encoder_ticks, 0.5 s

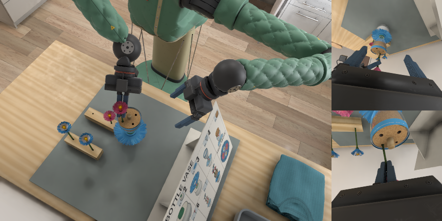R joints 132 3 -120 109 62 -44 100, 716 275 1099, 68 37 -63, -47 88 1, 4. L joints 136 86 -117 124 109 -70 -11, 613 421 1128, 38 -43 -82, 76 65 0, 100. Torso joints 586. Base. Camera 976 545 1807, -44 -20 -88, -55 83 9
3551,2077,686,3287,2756,1548,3188,4,3601,3030,717,3463,3290,1254,1927,100,586,0,0,2048

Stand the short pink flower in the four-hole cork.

3543,2073,680,3291,2729,1546,3210,0,3601,3030,718,3463,3290,1253,1927,100,585,0,0,2048
